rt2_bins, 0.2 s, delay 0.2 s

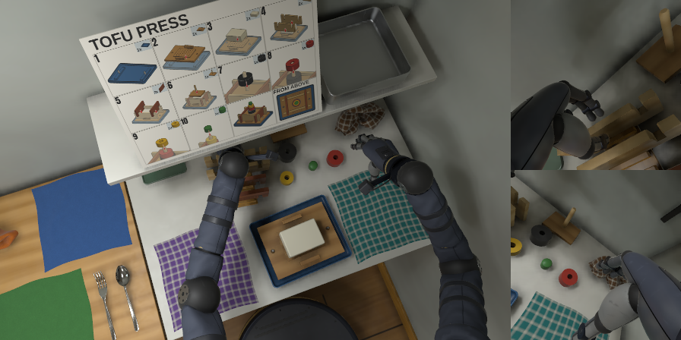R 551 -311 175, 0 0 -100, 100 0 0, 96, tips 15 -12 123, 21 106 124, 4 106 125, -13 107 122, -28 104 102. L 731 1 80, 0 0 -100, -99 14 0, 26, tips 15 -26 124, 23 -67 126, 6 -67 125, -10 -40 66, -21 -39 59. Base. Camera 341 84 1180, 28 -11 -96, -33 -94 1

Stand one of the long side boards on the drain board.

0 128 128 128 128 128 128 0 128 128 128 128 128 128 128 128 128 128 128 128 128 128 128 128 128 126 128 128 128 185 128 128 128 128 128 128 128 128 128 128 128 128 128 128 128 128 128 128
